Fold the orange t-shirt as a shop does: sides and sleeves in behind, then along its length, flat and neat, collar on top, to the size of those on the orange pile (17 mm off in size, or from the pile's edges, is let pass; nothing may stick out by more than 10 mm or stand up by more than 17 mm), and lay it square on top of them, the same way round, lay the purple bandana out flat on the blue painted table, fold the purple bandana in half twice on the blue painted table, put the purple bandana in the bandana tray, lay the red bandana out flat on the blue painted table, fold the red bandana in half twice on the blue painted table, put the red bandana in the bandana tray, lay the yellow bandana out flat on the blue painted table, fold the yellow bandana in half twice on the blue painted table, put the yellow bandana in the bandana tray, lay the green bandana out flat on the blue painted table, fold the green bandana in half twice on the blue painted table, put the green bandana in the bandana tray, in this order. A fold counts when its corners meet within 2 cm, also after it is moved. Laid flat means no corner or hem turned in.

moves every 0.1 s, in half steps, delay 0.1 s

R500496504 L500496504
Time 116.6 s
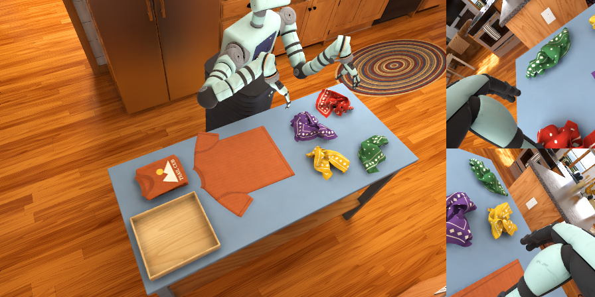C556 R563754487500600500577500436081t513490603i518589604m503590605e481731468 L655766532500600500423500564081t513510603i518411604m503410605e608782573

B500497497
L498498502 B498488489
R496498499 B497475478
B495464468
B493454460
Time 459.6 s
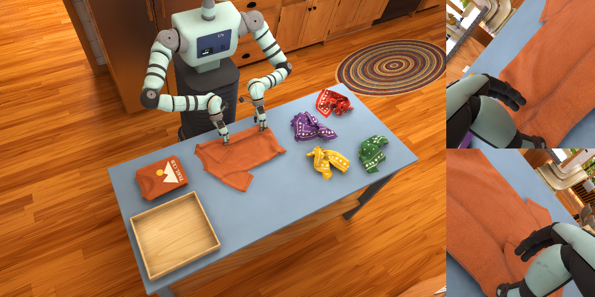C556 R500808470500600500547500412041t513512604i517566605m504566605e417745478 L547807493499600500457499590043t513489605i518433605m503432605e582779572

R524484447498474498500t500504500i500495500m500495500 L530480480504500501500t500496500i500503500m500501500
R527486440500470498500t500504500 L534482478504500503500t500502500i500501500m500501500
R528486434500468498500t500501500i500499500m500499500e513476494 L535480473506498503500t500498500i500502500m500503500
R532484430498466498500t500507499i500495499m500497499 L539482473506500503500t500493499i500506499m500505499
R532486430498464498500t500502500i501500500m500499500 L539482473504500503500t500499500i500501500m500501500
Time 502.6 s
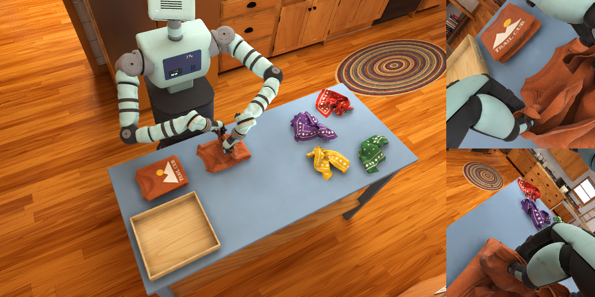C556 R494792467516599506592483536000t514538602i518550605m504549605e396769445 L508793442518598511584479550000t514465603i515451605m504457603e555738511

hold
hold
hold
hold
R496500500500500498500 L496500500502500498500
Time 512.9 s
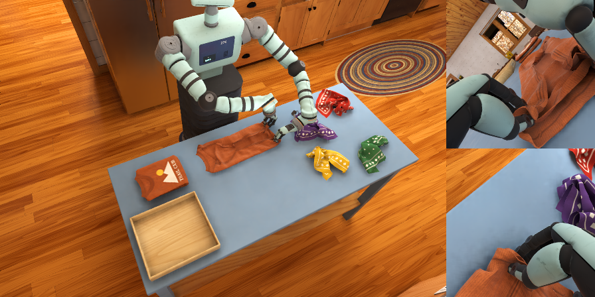C556 R557814498465593487587537533000t514538602i518550605m504548605e480755486 L570814474464591479578542546000t515463603i518451606m503459603e596769562

hold
hold
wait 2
R496496500t501517492i498483493m500494497 L496496500t501481490i499519491m500502499
Rt500503498i499494497m500501499 L494496499t500495497i499507496m500494501
R494496499t499486502i500506500m500509501 L492496499t499512501i501494499m500488502
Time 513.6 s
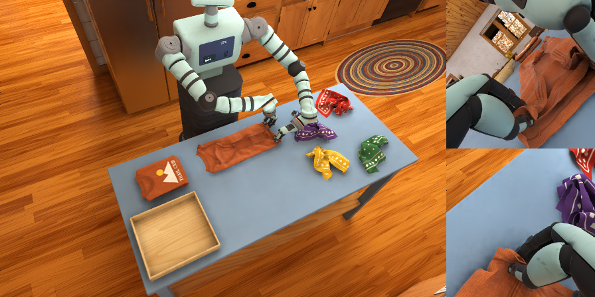C556 R557814498465593487587537533000t513538602i517550605m503548605e480755486 L570814474464591479578542546000t514463603i516450606m503459603e596769562

R492496499t500480502i501510500m500512501 L492496499t499519502i503489500m500482503
R490496499t500479502i501512500m500512501 L492494497t499521502i502488500m500482502
R490494499t500487501i500508500m500506500 L492494497t499513501i501492500m500490501
R490494499t500496501i500503500 L492494497t500505500i500497500
R492494499 L492492497
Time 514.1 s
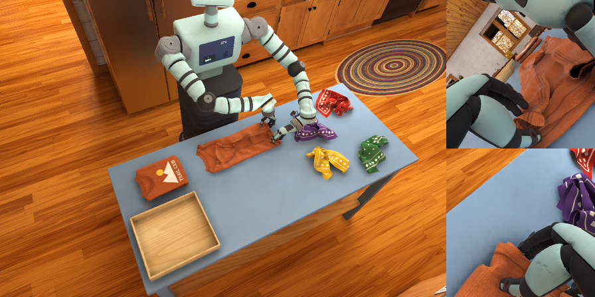C556 R555813498465593487587537533032t513517604i518561605m503561605e479756485 L568813473464591479578542546031t512483604i518439605m503439605e596769562

R494494499t500501500i500499500 L492492499t500499500i499501500m500501500
R496494500 L494492501
R500492504 L500492502
R507492507 L507492505
R515492510 L515490510
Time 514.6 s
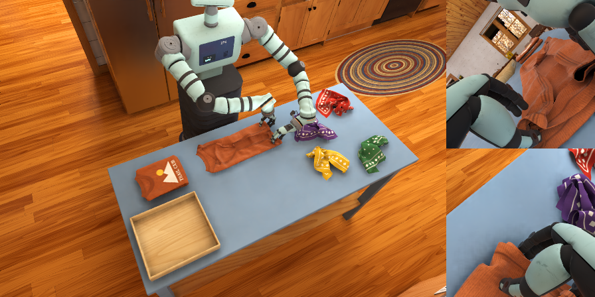C556 R555812498465593487587537533030t513518604i518561605m503561605e478755484 L568812473464591479578542546030t513482604i517440605m503440605e596769561

R520490512 L520488512
R515488510 L517488510
R511484507 L513486508
R502476504501502496500 L507478507502494498500
R494468499501508494500 L503470506505488493500
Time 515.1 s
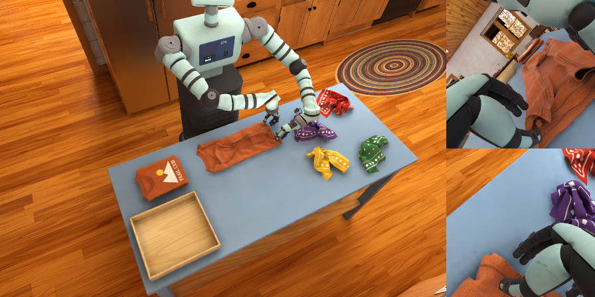C556 R560810500465593487587537533030t513518604i518561605m503561605e483753487 L573810475464591479578542547030t513482604i517440605m503440605e598767563

R488458498502512488500 L499464504509482489500e527466519
R483454496504516483500 L498460502510476487500
R481460494506518483500 L498464502510472487500
R481472492506518485500 L496472502511472489500
R480484488503522490500t500504500i500498500m500499500 L496482500509474493500t500496500i500503500m500501500
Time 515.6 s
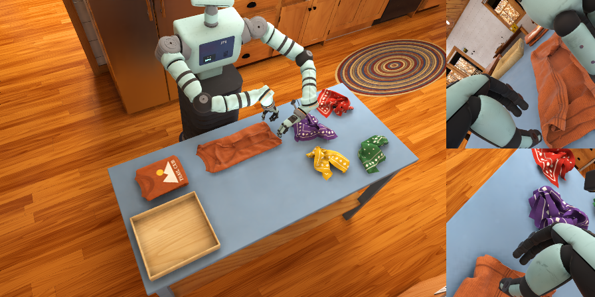C556 R557800499477597494595524521030t513518604i518561605m503561605e475752479 L574801476479596481570528566030t513482604i517440605m503440605e605758569

R476494483500524496500t500501500i500499500 L496492499510474497500t500499500i500501500
R471498477500526498500t500504500i500498500m500498500 L496498499510472497500t500496500i500502500m500502500
R464498470500528498500t500499500i500500501m500499500 L496498499510472497500t500501500i500499500m501500500
R457496463498530498500i500500501 L494496497510470499500m500499500
R452498458498532500500i500501500 L491496495510470499500m500499500
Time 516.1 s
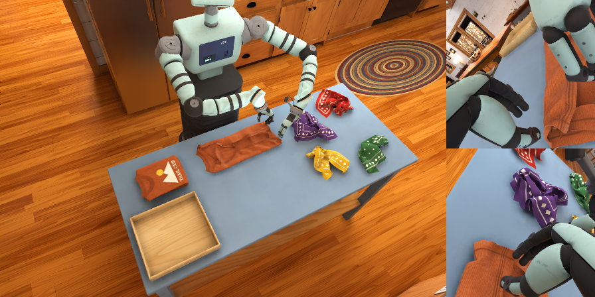C556 R550799492481598500598519497027t513520604i518559606m503559605e465752473 L574800475487598486550519584026t513480604i517441605m504441605e608751571

R450498452500532500500i500500499 L491498495512470499500
R447498448500534498500 L492498497512468499500
R442498443500534498500 L491498495510468499500
R440498441498534498500 L491498493512468499500
R440498439498534498500 L491496493512468499500
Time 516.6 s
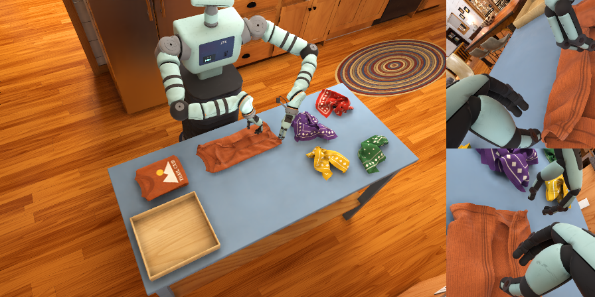C556 R535799478483598505592518466028t513519604i518559605m503559605e450752467 L573801474492599493524509597028t513481604i517440605m503440605e608747568

R438498435500534500500 L493498493510468497500
R438498435500534500500 L493498493510468497500
R438498435498534498500 L493496493510468499500
R440498435498532498500 L491498493510470499500
R440498439500530500500 L491498493510474499500
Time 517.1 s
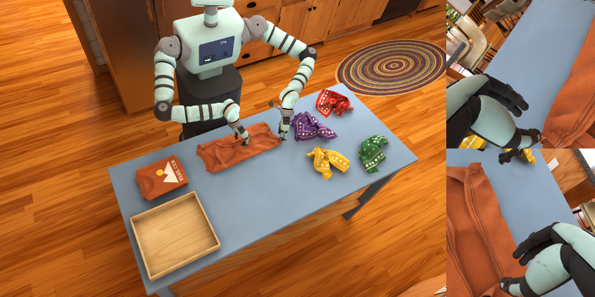C556 R519799460487599509576516437028t513519604i518560605m503559605e433750464 L571801472494600501493499600028t513481604i517440605m503440605e606748561

R442498441498530500500 L493498495510474499500
R446498442498528498500 L493498495508476499500
R449498446498526498500 L493498495508478497500
R453498449498524500500 L494500497508480497500
R458498455500520500500 L496498497506482499500
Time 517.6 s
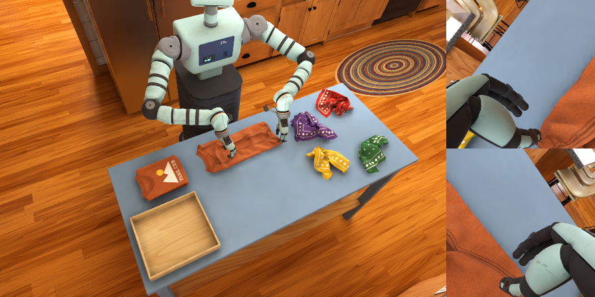C556 R504800444491599511557514419028t513519604i518560605m503559605e421748464 L570801470495600508470491595028t513481604i517440605m503440605e603748554

R463498462500518500500 L496498497506484499500
R468496468498516500500 L498498498504486500500
R475496475498512498500 L498496498504490500500
R484496484498508498500 L498496500502494500500
R491498491500506500500 L498498500502496498500
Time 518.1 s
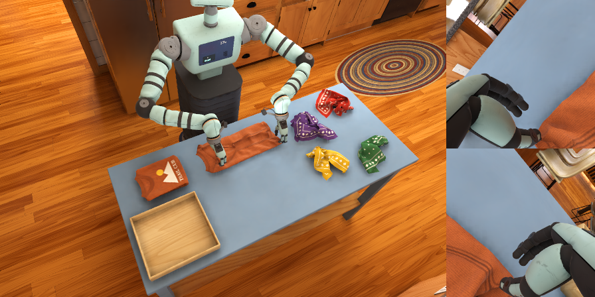C556 R495800434494599512545514412028t513519604i518560605m503559605e415746465 L569801469494599512458486590028t513481604i517440605m503440605e600747549

R496498497
hold
hold
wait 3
L500496504
R500496504
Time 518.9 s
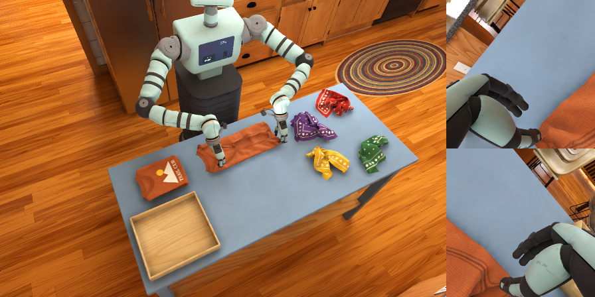C556 R495800433494599513543514411028t513519604i518560605m503559605e414746465 L569801469494599513457486589028t513481604i517440605m503440605e600747549

L500496502
hold
hold
R500502502t500501500i500499500m500499500 L500502502
R500508500t500504499 L500506502500500502500t500495500i500503500m500501500
R500514500t500501500 L498512502t500499500i500501500e498502498
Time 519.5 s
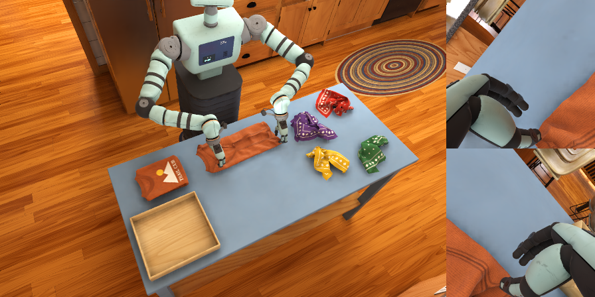C556 R495800433494599513543514411028t513519604i518560605m503559605e414746465 L569801469494599513457486589028t513481604i517440605m503440605e600747549

R502520500t500503500i500499500m500499500 L498518502t500496500i500502500
R502526498502500502500t500499500m500500501 L500524504502500500500t500501500i500499500
R502530498m500501500 L500526504502500502500
R504530498m500501500 L500526502t500502500
R502528498502500500500 L502526502502500500500
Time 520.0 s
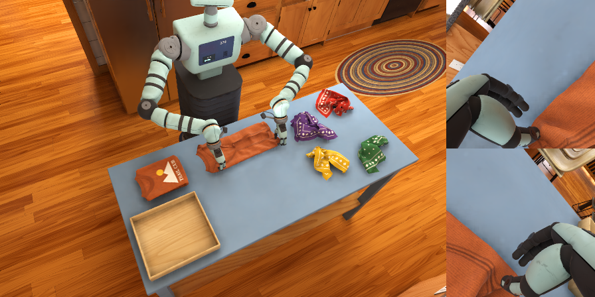C556 R495807432493599514543516411025t513521604i518558605m504559606e416750466 L569808469493599514457484589025t513479604i517442605m503441605e599750549

R502526498 L500524504
R502524500i500501500 L498520502500498502500
R502516500 L500514502
R500508500500500502500 L500508502500500500500
R500504502
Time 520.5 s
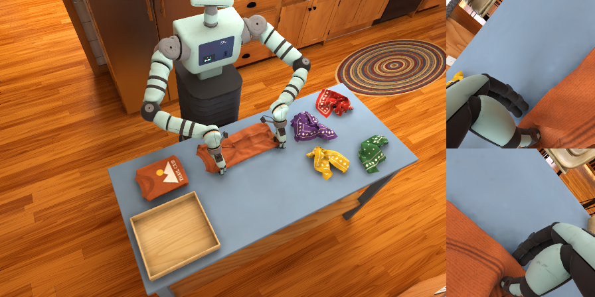C556 R496815431493599515543517411026t513520604i518559605m503559605e418754467 L569815469492599515457483589026t513480604i517441605m503441605e597753549

Rm500499500
Rt500504500i500498500m500498500
R498496502t500508499i500495499m500497499
hold
R498498502t500505499m500498499 L500500502
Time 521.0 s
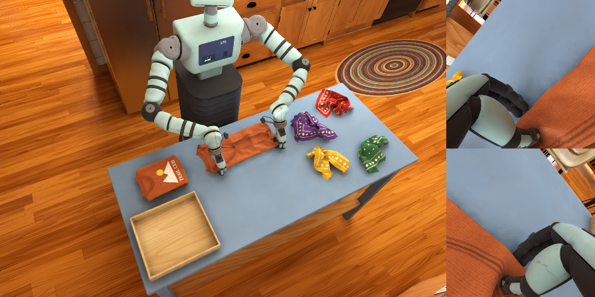C556 R496815431492598515543517411022t513523604i518557605m504558605e419754467 L569815469492599515457483589026t513480604i517441605m503441605e597754549

R500500502t500501500i500500501
R500502502t500498501i500501501 L499500504
R498502502m500500501 L499500504
R499502504m500499501
Rt500499500 L500502502
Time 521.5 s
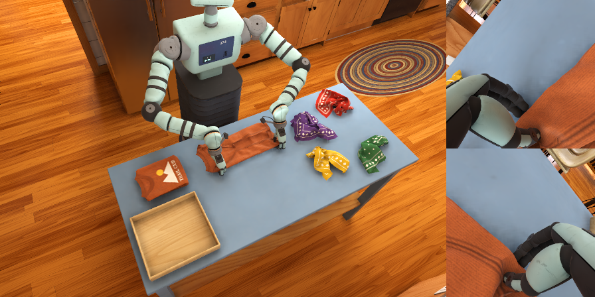C556 R496816431492599515543517411017t513526604i518555605m504556604e419755467 L569816469492599515457483589026t513480604i517441605m503441605e597754549

Li501501500
Rm500499500
hold
Rt500499500
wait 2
L496500502t500498500
R497502504t500499500m500501500 L497500504t501492498i499504499m500502499
R497502506t500501500m500499500 L497500504t501485497i499509498m500505499
R497502506t500505499i500498499m500498499 L497500506t502478493i499514496m500508498
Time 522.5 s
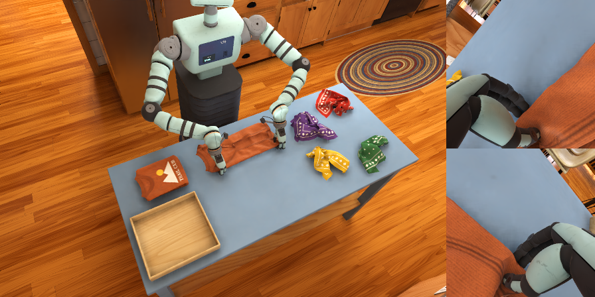C556 R496816431493599515543517411018t513524604i518555605m504554605e419755467 L569816469492599515457483589024t513478604i518442605m503441605e597754549

R497502506t501512497i500493498m500495498 Lt502481493i500512496m500507498
R497502506t502520493i500487496m500493497 L499498504t502482492i500512496m500508498
R497498506t503522490i499486495m500493497 L497496506i500511496m500506498
R497498506t502518492i499488496m500494498 L497498506t501486494m500505499
R497500506m500494498 L497500506t501485493i499512496m500505499
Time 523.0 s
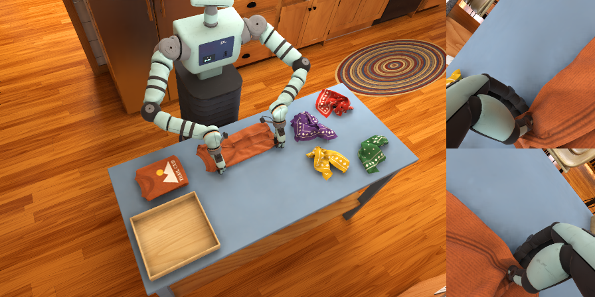C556 R496816432492599515543517411001t513535601i518549603m504549603e418755467 L569816470492599515457483589000t514464601i518452603m503451603e598754549

R497500506i500488496 L497498506t501484493i499513495
R497500506t503518492i500487495m500494498 L497498506t501483492i499514494m501506498
Rm501493498 Li499515494m501506498
Rt503519491i500486495 L498500502t501482491
Rm501492497
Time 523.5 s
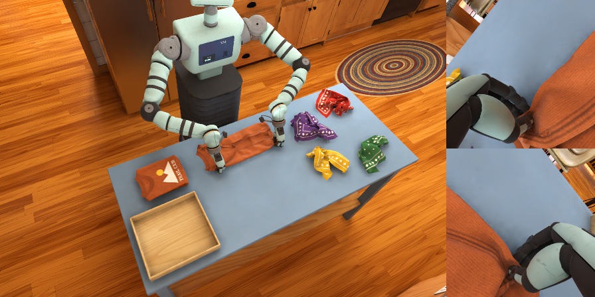C556 R495816433492599515543517411001t513535602i517549604m503548604e417755468 L568816472492599515457483589000t515464601i520452604m504452604e598754550

Ri499485494 Li497515494m500507497
Rt502520490m500492497 Lt501481491
Rt502521490
R498502502i500485494 L500502502i498516493
Lt502480490m500507497
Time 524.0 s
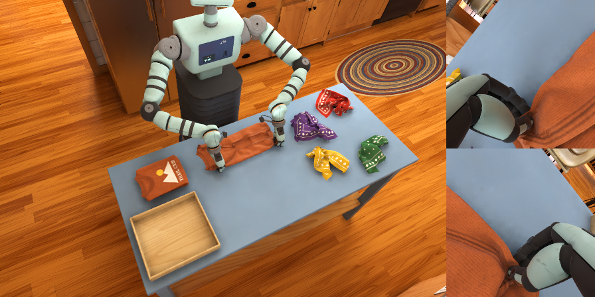C556 R495816433492599515543517411000t513535602i516548604m504547604e417755468 L568816471492599515457483589000t514464602i519452605m504452604e598754550

Rm500492496
Rt502522489i498485493m500491496
Ri497485493 Lm500507498
Li494513494
Lt502481490m501507497
Li494514494
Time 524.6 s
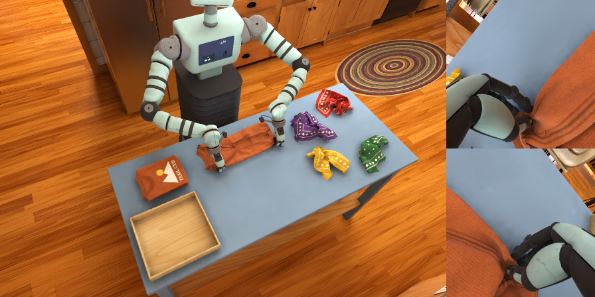C556 R495816433492599515543517411000t514534603i520547604m503547605e417755468 L568816471492599515457483589000t513462601i522455604m503454604e598754550

hold
Li498516493
Lt506480490m500508496
hold
hold
